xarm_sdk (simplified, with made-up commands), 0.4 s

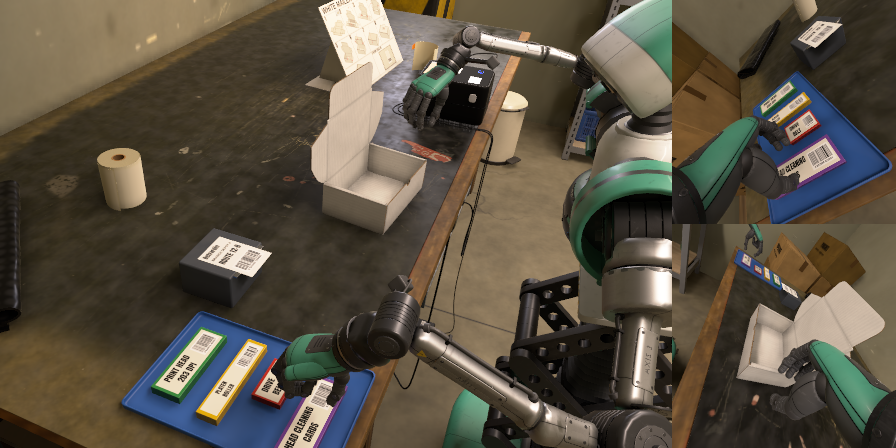R 473 -296 149, 6 11 -99, 46 88 12, 33, tips 15 23 125, 21 71 125, 4 71 125, -13 72 121, -27 73 109. L 440 495 72, 0 1 -100, -100 3 0, 44, tips 15 -18 124, 24 -76 125, 6 -76 125, -10 -40 66, -22 -39 59. Base. Camera 259 981 748, 26 -77 -59, -93 -35 5
right.set_servo_cartesian([473.0, -295.6, 149.1, 173.1, 0.0, 152.3])
right.set_gripper_position(290)
right.move_thumb(15.0, 23.0, 124.7)
right.move_index(20.9, 70.7, 125.5)
right.move_middle(3.9, 70.9, 125.5)
right.move_ring(-13.0, 71.8, 121.1)
right.move_little(-27.3, 73.1, 109.3)
left.set_servo_cartesian([440.3, 494.7, 71.9, -180.0, 0.7, -91.5])
left.set_gripper_position(386)
left.move_thumb(14.6, -17.6, 124.4)
left.move_index(23.6, -76.1, 125.1)
left.move_middle(6.2, -76.3, 125.5)
left.move_ring(-10.1, -40.0, 65.8)
left.move_little(-21.6, -39.3, 59.2)
base.move(0.0, 0.0, 0.0)

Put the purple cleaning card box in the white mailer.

right.set_gripper_position(294)
right.move_thumb(15.0, 22.9, 124.7)
right.move_middle(3.8, 71.5, 125.5)
right.move_little(-27.5, 72.4, 109.3)
left.set_servo_cartesian([440.5, 494.9, 68.2, -179.9, 0.7, -91.4])
left.set_gripper_position(622)
left.move_thumb(14.7, -4.2, 124.3)
left.move_index(23.6, -89.5, 125.0)
left.move_middle(6.2, -89.2, 125.5)
left.move_ring(-10.1, -40.0, 66.0)
left.move_little(-21.3, -39.3, 59.2)
base.move(0.0, 0.1, 0.0)
